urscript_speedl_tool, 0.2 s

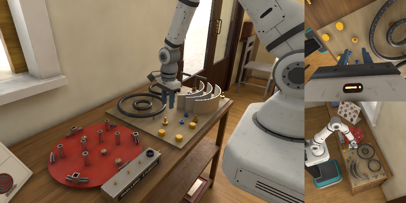R 72 413 779, 1 100 0, -56 1 83, 41. Base. Camera 535, 0 46 89, 100 0 0

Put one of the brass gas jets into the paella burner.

speedl(in_tool([0.032, 0.000, 0.120, 0.00, 0.01, -0.56]), a=5)
rq_move(167)
set_base([0.000, 0.000, 0.00])
